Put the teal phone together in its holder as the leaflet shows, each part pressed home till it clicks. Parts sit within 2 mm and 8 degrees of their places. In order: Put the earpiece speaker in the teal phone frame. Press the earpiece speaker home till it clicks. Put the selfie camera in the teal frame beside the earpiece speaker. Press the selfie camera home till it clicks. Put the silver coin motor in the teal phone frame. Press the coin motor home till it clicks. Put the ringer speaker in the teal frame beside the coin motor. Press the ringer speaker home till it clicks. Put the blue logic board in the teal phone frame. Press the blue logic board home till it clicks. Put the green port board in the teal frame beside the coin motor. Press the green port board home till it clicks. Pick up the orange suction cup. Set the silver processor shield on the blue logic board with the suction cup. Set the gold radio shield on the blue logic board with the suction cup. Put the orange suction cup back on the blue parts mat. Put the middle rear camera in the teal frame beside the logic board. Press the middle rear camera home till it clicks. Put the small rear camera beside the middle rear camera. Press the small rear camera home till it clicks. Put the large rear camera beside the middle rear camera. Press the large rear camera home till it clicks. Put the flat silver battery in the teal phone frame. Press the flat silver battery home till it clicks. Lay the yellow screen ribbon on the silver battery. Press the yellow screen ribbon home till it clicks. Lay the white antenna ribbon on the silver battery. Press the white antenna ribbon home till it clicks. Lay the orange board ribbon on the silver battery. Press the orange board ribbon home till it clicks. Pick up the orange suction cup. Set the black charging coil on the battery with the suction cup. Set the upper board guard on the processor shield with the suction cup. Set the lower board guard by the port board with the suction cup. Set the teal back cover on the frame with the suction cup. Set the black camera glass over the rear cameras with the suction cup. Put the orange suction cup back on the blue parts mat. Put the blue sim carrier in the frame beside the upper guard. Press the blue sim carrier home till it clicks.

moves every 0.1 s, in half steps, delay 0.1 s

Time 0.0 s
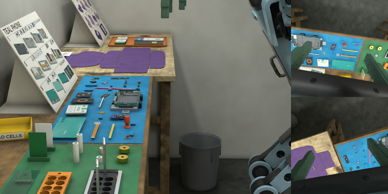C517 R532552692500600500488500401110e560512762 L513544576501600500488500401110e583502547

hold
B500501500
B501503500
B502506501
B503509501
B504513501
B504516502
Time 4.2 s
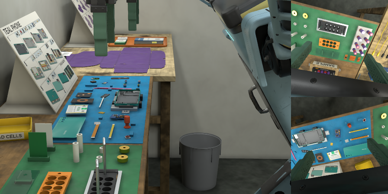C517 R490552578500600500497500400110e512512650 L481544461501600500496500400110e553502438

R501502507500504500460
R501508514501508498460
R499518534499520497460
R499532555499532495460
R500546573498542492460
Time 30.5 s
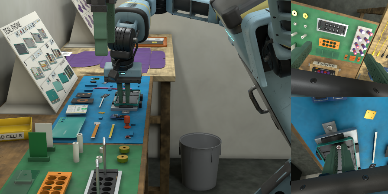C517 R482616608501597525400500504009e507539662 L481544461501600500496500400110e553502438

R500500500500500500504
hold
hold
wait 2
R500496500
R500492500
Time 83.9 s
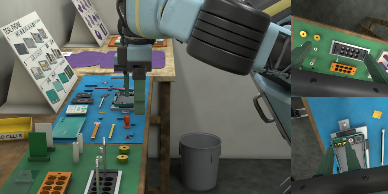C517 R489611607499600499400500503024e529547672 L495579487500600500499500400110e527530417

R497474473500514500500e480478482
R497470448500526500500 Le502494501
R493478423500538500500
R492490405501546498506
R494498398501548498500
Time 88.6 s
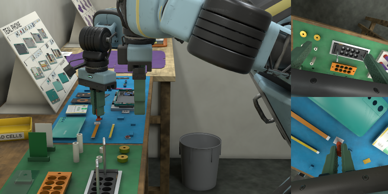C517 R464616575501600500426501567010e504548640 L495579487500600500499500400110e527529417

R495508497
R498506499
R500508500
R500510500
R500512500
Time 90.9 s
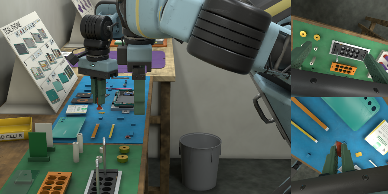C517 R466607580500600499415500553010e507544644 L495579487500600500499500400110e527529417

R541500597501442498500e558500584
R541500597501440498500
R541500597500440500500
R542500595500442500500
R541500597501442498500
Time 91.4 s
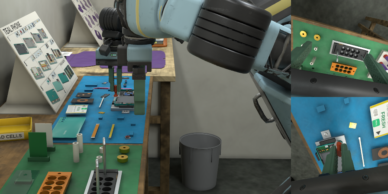C517 R475605603500600499400500506010e523544667 L495579487500600500499500400110e528529417

R541502597501440498500
R542506593501440498500
R538510584500444500500
R526518559500456500500
R513524533501472498500
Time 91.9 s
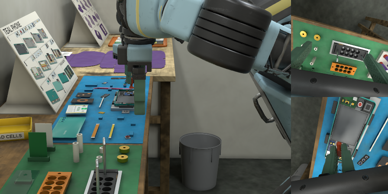C517 R488607630500600499414499448010e545548682 L496579487500600500499500400110e528529417

R504520514501486498500e510500506
R501512503
R500504500
hold
hold
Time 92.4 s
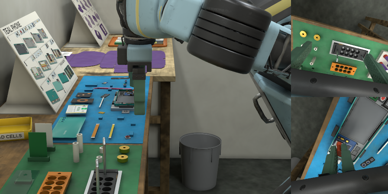C517 R490611635500600499422500437010e549549684 L496579487500600500499500400110e527529417

hold
R498504499500498500500
R498506499
R498506499
R500504500499498502500
R500504500
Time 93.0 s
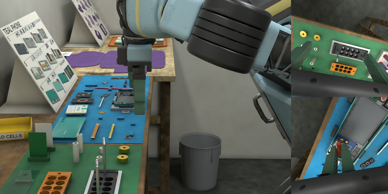C517 R489612635500600499423500437010e548550684 L495579487500600500499500400110e527529417

R500504500
R500510500
R500516500
R500524500
R500528500499500502500
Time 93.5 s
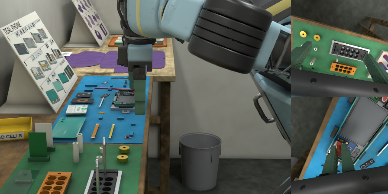C517 R489613635499600499423499436010e549550684 L496579487500600500499500400110e527529417

R502528501492500509500
R502528504483500518500
R504528505478500522500
R504528505478500522500
R505528507480500523500
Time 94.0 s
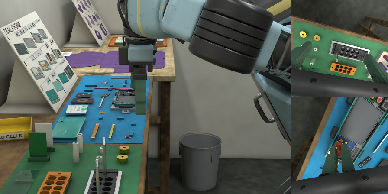C517 R490613635484598487425479437010e558552687 L496579487500600500499500400110e527529417

R505528507480500523500
R505528507480500523500
R503526506482500520500
R503526506491502508500
R501522505498502499500
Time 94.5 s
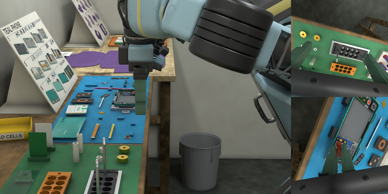C517 R491613635462587469433451444010e576554690 L496579487500600500499500400110e527529417

R502504504
R502486504504500493500
R498482503510500487500
R493482501516500479500
R491486500521500475500
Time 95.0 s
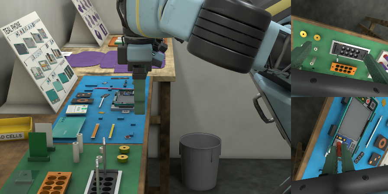C517 R491610636468591473430458442010e576554690 L496579487500600500499500400110e527529417

R490488501521500475500
R490488501521500475500
R492490502521500475500e429482483
R493490501521500475500e433478480
R493490501518500476500
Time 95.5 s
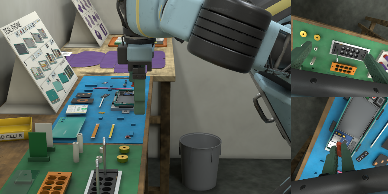C517 R488607637491599492424488437010e557551687 L495579487500600500499500400110e527529417

R496494500511500485500
hold
hold
R502500501500500500500
R498502499
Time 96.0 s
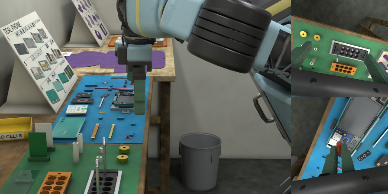C517 R488606637499600498423499436010e549548684 L496579487500600500499500400110e527529417

R495502493500504500500
R489500482500508500500
R474500460500518500500
R459500438500528500500
R451500424500534500500
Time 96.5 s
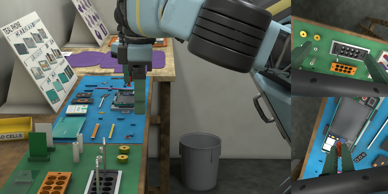C517 R485606633500600499418499442010e544548682 L496579487500600500499500400110e527529417

R448500417500536500500e421490448
R447500415500538500500e420486438
R449502416502538501500
R452510422500534500500
R460522433500530500500
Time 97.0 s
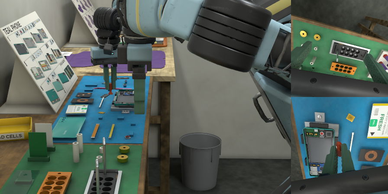C517 R470607608500600500403500476010e523545667 L495579487500600500499500400110e527529417

R470526455499522502500
R485530478499510502500
R495522493500504500500
R498512499
R500506500
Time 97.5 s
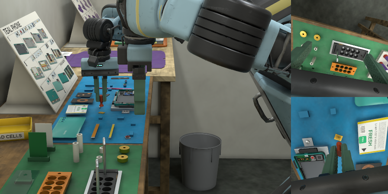C517 R464613600501600500401501490010e514549657 L495579487500600500499500400110e527529417

hold
hold
hold
R499506493
R498514487501500503500
R498516487
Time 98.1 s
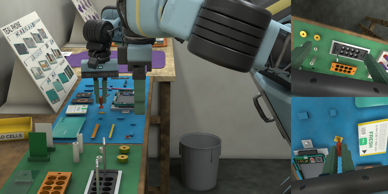C517 R464614599500600500401500490010e514549657 L495579487500600500499500400110e527529417

R501512489
R501508494
R499506497
R500508500
R500510500
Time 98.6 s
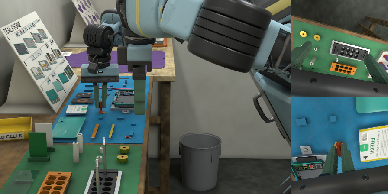C517 R464617597499600500401499490010e513551655 L495579487500600500499500400110e528529417

R500510500
R500512500
R500512500500500500500
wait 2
R499504502
R500492500
R500476500
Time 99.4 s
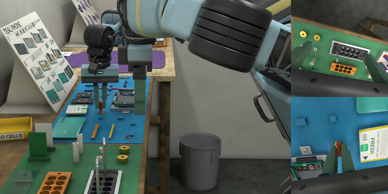C517 R464617597499600500401499490010e513551655 L496579487500600500499500400110e527529417

R500464500
R502474501e502480501
hold
R500500500
hold
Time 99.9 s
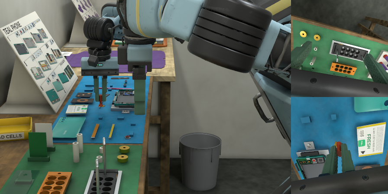C517 R464612597499600500401499490010e513547656 L496579487500600500499500400110e527529417

R500498500
R500492500
R502484504500506500500
R510476519500522500500
R518470538500538500500
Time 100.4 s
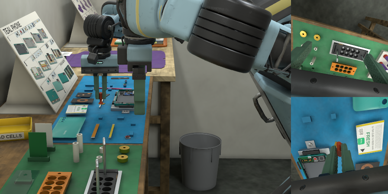C517 R465609598499600500400499494010e513547656 L495579487500600500499500400110e528529417

R529478558500550500500
R536490571500556500500
R540498576501558498500
R539500577499558497500
R539500577501558498500
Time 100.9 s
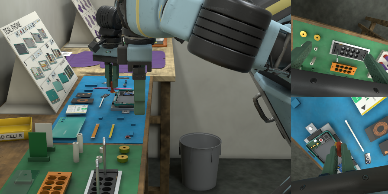C517 R472605613499600501407499537010e525545668 L495579487500600500499500400110e528529417

R540502576500558500500e565500548
R537506572500558500500
R534510565500554500500
R523518545501540498500
R512524523501526498500
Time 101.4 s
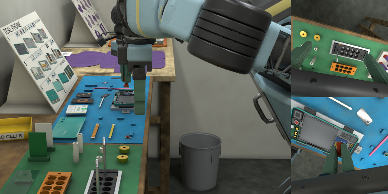C517 R483607634500600500443500582010e542547680 L496579487500600500499500400110e528529417

R502520508
R501512503500502500500
hold
hold
hold
R498504499
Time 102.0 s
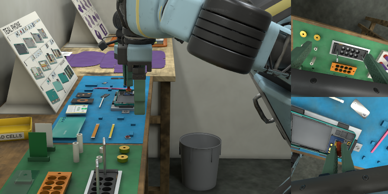C517 R484611636501600501449500586010e544549682 L495579487500600500499500400110e527529417

R498508499500502500500
R498508499
R498506499
hold
R500504500
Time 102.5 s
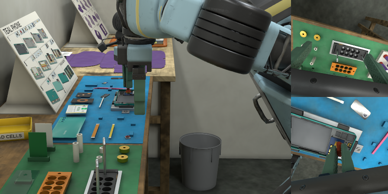C517 R484612636501600500450500587010e544549682 L495579487500600500499500400110e527529417

R500512500
R500518500
R500526500
R500532500502500501500
R501532498512500507500
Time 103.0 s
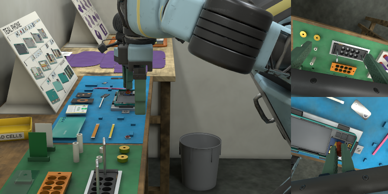C517 R484613636500600501450499587010e544550682 L496579487500600500499500400110e527529417

R501532498521500512500
R502530497524500514500
R502530497526500515500e481500489
R502530497526500515500e476496486
R502528497527500513500e472506484
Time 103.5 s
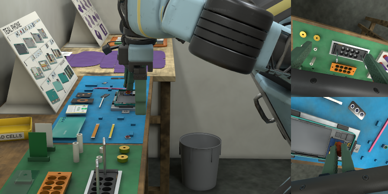C517 R484613635488597521452476584010e541549680 L496579487500600500499500400110e527529417

R502528497525500512500e470510483
R502528497523498513500
R501526498512498507500
R500520500
R500502500495500497500
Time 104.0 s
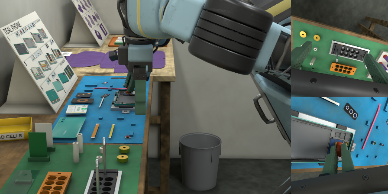C517 R485613634476587542457451576009e534548676 L496579487500600500499500400110e527530417

R502484501493500496500
R502478504486500492500
R503482506477500487500
R504488509472500484500 L500500500
R502490508472500484500
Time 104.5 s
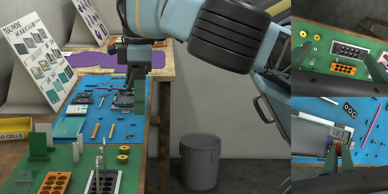C517 R485610634480591536454459579010e538547679 L495579487500600500499500400110e527530417

R503490506472500484500
R503488506472500484500
R504490509472500484500
R505492507474500485500
R502494504483500490500
